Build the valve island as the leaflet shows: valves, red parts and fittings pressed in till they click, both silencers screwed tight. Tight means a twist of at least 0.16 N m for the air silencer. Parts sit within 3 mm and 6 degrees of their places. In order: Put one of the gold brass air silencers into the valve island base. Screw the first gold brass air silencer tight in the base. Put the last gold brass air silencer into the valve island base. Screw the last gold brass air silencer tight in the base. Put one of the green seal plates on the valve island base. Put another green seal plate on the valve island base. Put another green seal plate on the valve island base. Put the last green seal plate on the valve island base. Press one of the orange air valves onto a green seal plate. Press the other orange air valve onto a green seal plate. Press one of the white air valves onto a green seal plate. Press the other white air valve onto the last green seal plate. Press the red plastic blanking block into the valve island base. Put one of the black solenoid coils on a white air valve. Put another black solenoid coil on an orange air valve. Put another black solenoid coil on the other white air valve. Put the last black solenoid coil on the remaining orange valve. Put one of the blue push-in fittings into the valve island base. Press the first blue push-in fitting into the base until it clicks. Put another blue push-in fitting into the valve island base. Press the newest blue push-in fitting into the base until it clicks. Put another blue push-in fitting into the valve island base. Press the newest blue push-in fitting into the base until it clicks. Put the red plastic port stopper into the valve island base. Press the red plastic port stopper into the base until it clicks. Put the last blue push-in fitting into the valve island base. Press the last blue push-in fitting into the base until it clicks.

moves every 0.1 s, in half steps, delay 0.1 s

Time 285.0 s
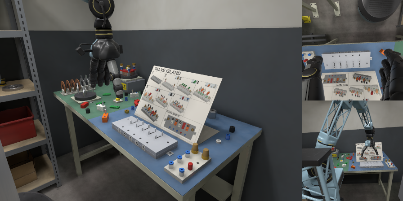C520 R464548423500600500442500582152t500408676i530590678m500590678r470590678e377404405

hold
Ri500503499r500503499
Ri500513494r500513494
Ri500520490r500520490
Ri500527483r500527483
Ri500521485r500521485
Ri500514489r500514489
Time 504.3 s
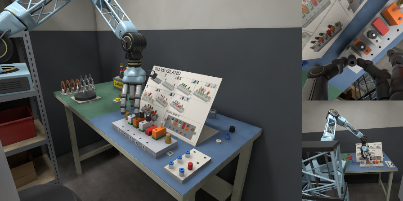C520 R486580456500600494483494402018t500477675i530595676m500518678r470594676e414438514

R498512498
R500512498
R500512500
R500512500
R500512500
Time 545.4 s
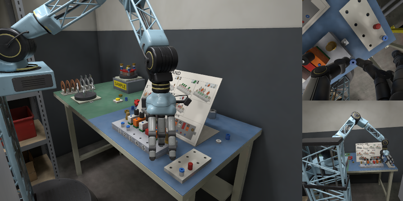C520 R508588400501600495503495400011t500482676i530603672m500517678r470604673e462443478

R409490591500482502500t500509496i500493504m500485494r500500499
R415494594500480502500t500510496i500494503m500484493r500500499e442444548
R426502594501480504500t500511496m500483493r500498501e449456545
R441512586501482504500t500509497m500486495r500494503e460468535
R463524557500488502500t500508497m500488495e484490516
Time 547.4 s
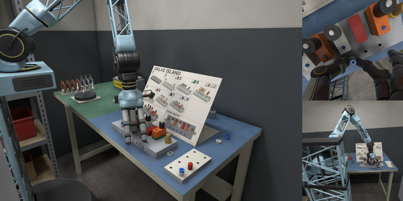C520 R485596427505600493522492403011t500482676i530598675m500517678r470597675e450430486

hold
hold
R500504500t500504499m500493498
Rt500502499m500497499
Rt500499500m500501500
hold
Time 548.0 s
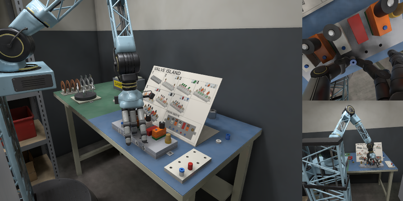C520 R485596427505600493522492403012t500482675i530598675m500518678r470597675e450430485

R500500500
R500496500t500498501m500500499
R500484500t500496500m500502499
R500472498t500496500m500503500
R501468494
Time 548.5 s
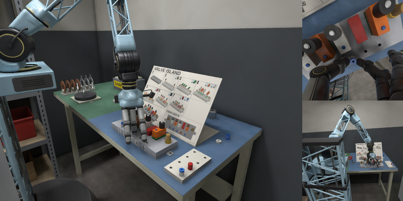C520 R485593427505600493522492403018t500479676i530598675m500520678r470597675e448428486

R502474488t500498500i500510494m500501500r500510495
R505486475498500500500i500516490r500519489
R508496469i500516490r500519488
R505504477i500515489r500516489
R502510488i500512491r500510492
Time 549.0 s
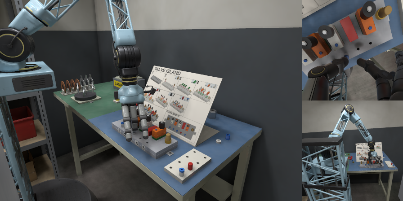C520 R486590421505600492522491403021t500477676i530614666m500521678r470615665e447427485

R500516498r500506495
R500522498r500502498
R500524498t500498501i500501499e514516496
R502524498e514516498
Rt500496503r500505496e512514500
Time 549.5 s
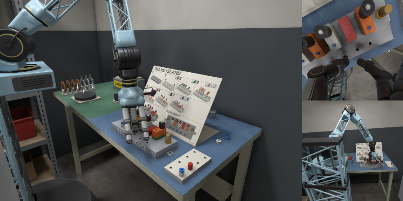C520 R486591421505600494522493403018t500480673i530624658m500521678r470621660e449429483

R501522496t500495504
Rr500502498
Rt500494505
R501520496t500490505m500503501
R501508496t500489505
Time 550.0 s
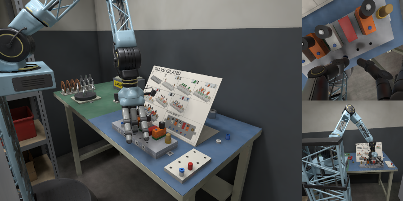C520 R486591421504600495522494403019t500479674i530624658m500522678r470624658e449429483

R501492496t500488504i500501499r500501499
R503476496t500489504m500501500
R509460493t500492502
R536458469t500502499e499500508
R565470445500500502500t500505498e526524495
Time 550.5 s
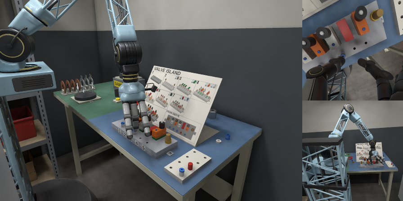C520 R488585419505600493522492403033t500467679i530625657m500524678r470625657e446426485

R587486424t500506498e549546475
R594496415502500502500t500504498e560556462
R596502413e563562454
R596506415502500502500
R598510415
